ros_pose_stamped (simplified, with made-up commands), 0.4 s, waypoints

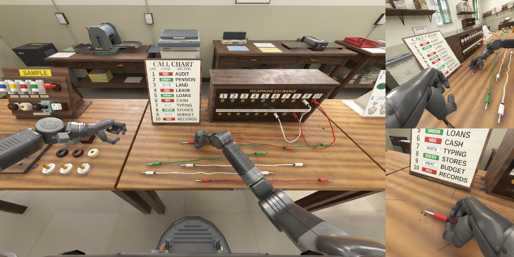R 533 -11 -3, -3 51 -86, 100 7 1, 7, tips 18 31 106, 18 63 108, 6 43 74, -10 40 66, -22 39 59. L 449 320 155, 1 -52 -85, -77 54 -34, 7, tips 18 -31 106, 18 -63 108, 7 -44 74, -10 -40 66, -22 -39 60. Base. Head 0 46. Camera 82 2 610, 68 0 -73, 0 -100 0
right_pose: {position: {x: 0.5328, y: -0.0108, z: -0.0033}, orientation: {x: -0.657, y: -0.706, z: -0.182, w: 0.191}}
right_gripper: {position: 0.0069}
right_thumb: {thumb_x: 0.0179, thumb_y: 0.0313, thumb_z: 0.1063}
right_index: {index_x: 0.0177, index_y: 0.0629, index_z: 0.1079}
right_middle: {middle_x: 0.0065, middle_y: 0.0435, middle_z: 0.0742}
right_ring: {ring_x: -0.0099, ring_y: 0.0400, ring_z: 0.0663}
right_little: {little_x: -0.0216, little_y: 0.0390, little_z: 0.0594}
left_pose: {position: {x: 0.4490, y: 0.3199, z: 0.1549}, orientation: {x: 0.413, y: -0.870, z: 0.247, w: 0.110}}
left_gripper: {position: 0.0071}
left_thumb: {thumb_x: 0.0177, thumb_y: -0.0313, thumb_z: 0.1063}
left_index: {index_x: 0.0179, index_y: -0.0629, index_z: 0.1077}
left_middle: {middle_x: 0.0065, middle_y: -0.0437, middle_z: 0.0744}
left_ring: {ring_x: -0.0100, ring_y: -0.0400, ring_z: 0.0661}
left_little: {little_x: -0.0215, little_y: -0.0388, little_z: 0.0599}
base: {forward: 0.0000, left: 0.0000, turn_left: 0.000}
head: {pan: 0.001, tilt: 0.800}

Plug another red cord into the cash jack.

right_pose: {position: {x: 0.5319, y: -0.0108, z: -0.0070}, orientation: {x: -0.658, y: -0.705, z: -0.179, w: 0.194}}
right_gripper: {position: 0.0000}
right_thumb: {thumb_x: 0.0179, thumb_y: 0.0363, thumb_z: 0.1063}
right_index: {index_x: 0.0187, index_y: 0.0579, index_z: 0.1079}
right_middle: {middle_x: 0.0064, middle_y: 0.0440, middle_z: 0.0741}
right_ring: {ring_x: -0.0100, ring_y: 0.0401, ring_z: 0.0657}
right_little: {little_x: -0.0214, little_y: 0.0390, little_z: 0.0595}
left_pose: {position: {x: 0.4492, y: 0.3200, z: 0.1546}, orientation: {x: 0.413, y: -0.870, z: 0.247, w: 0.111}}
left_gripper: {position: 0.0072}
left_thumb: {thumb_x: 0.0178, thumb_y: -0.0307, thumb_z: 0.1065}
left_index: {index_x: 0.0179, index_y: -0.0627, index_z: 0.1077}
left_middle: {middle_x: 0.0058, middle_y: -0.0440, middle_z: 0.0748}
left_ring: {ring_x: -0.0101, ring_y: -0.0402, ring_z: 0.0655}
left_little: {little_x: -0.0214, little_y: -0.0388, little_z: 0.0598}
base: {forward: 0.0000, left: -0.0001, turn_left: 0.000}
